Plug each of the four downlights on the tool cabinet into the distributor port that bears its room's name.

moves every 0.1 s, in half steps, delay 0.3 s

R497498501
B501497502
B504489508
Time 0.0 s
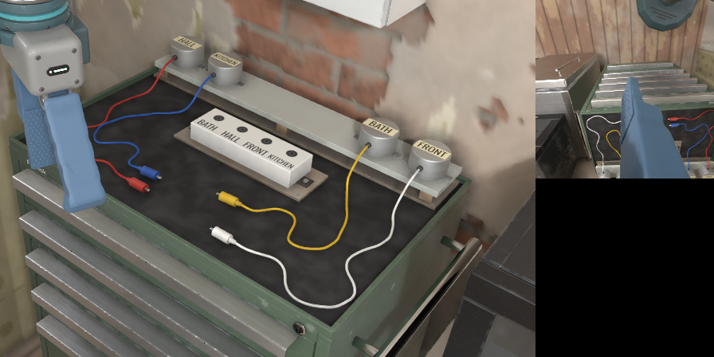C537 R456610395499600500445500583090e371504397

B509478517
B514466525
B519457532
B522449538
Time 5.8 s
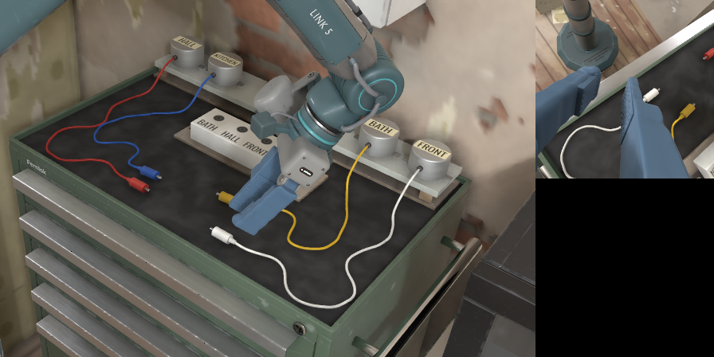C537 R503661444442582498497500600028e480544410

R488532546515546536500
R489532544515546533500
R489534537516540528500
R492532527514530522500
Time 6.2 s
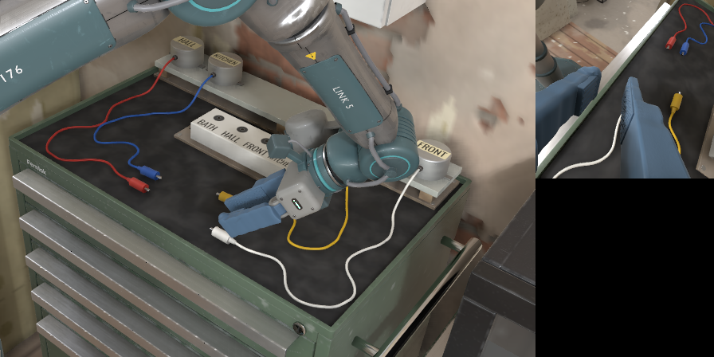C537 R500669454425562523529501596028e490560409

R495526518511518512500
R498518507505510503500
hold
R497500500
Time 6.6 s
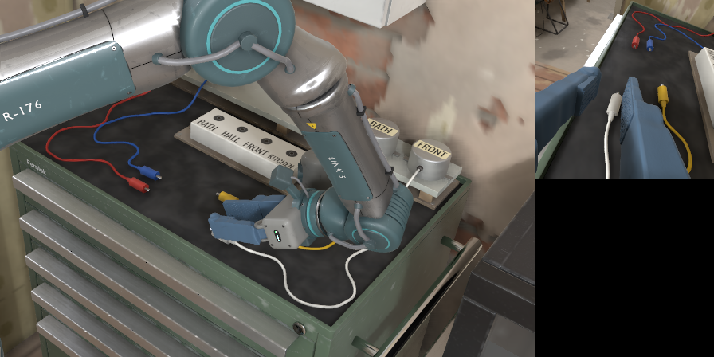C537 R499677462424541550555501583028e497574407

R497498500500500500500
hold
R497498500
R497502502
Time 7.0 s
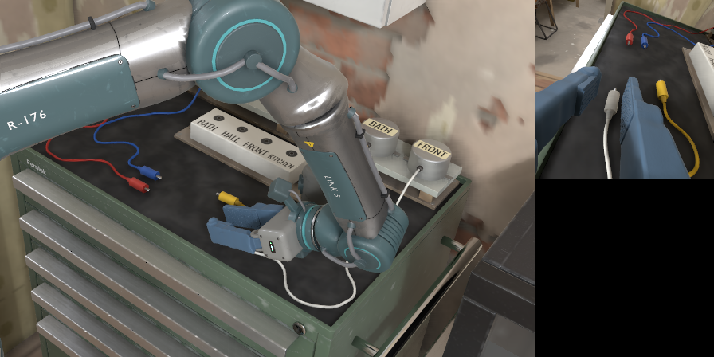C537 R499679463425539553558500582028e498575406

R497510502
R497520502
R497526500
R497524500
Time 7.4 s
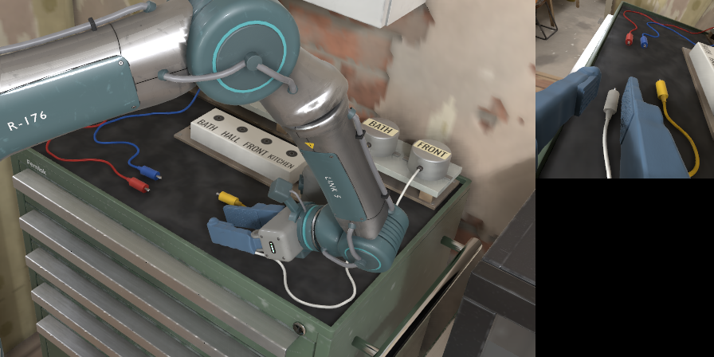C537 R499679463425539553558500582028e498576406

R497516500
R497506500
hold
R497506499499500498472
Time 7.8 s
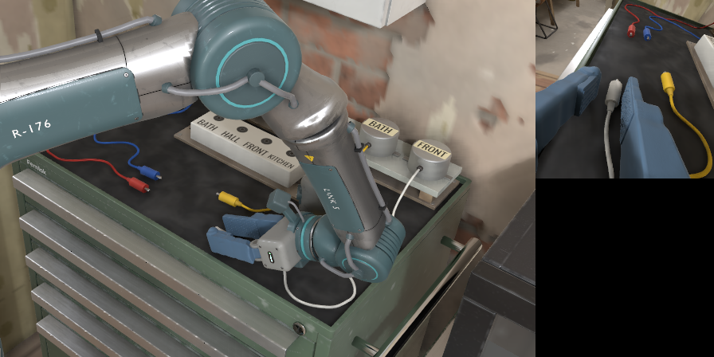C537 R499685463425539553558500582028e499581407

hold
hold
hold
hold
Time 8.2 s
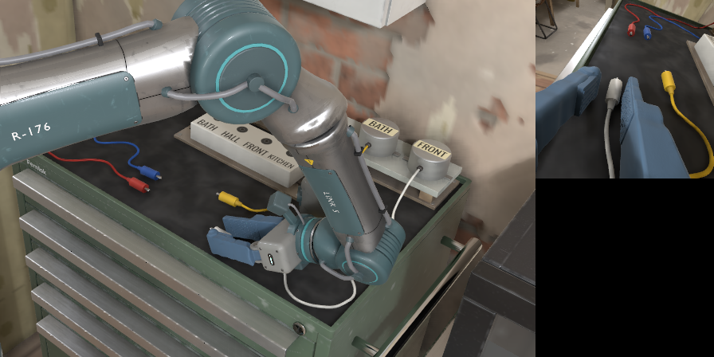C537 R499685463425539553558500582028e499581407

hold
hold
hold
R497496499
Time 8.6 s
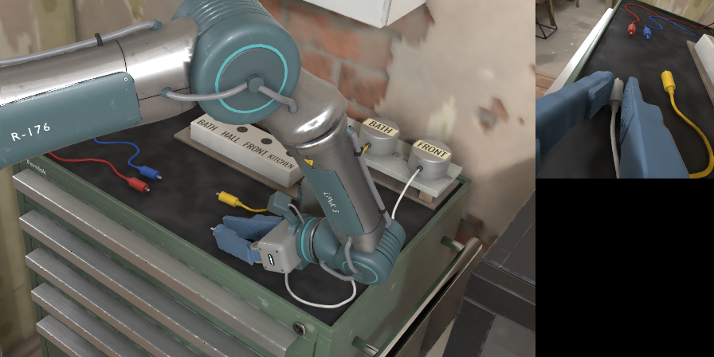C537 R499685463425538553558500582014e499581407

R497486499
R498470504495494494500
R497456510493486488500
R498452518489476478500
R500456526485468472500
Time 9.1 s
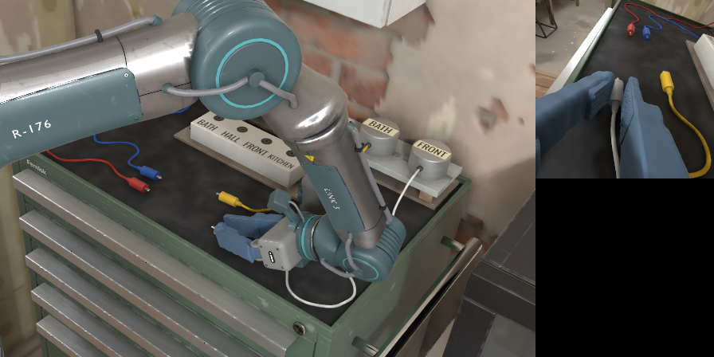C537 R499684464425540553557500582013e499580407

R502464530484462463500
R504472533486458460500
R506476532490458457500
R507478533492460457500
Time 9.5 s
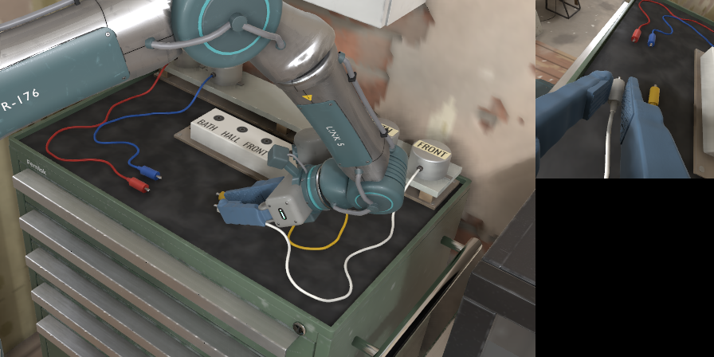C537 R500675468425556534541499591015e493570413

R507476535497460456500
R507476537501458456500
R508478542504458456500
R510480545506460456500
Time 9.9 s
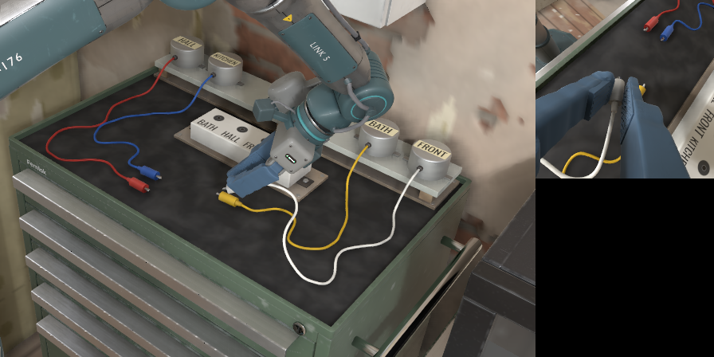C537 R502670476443582506507497600013e480559425

R512480548510462455500
R514482554515462454500
R513486559519464455500
R513490564522464457500
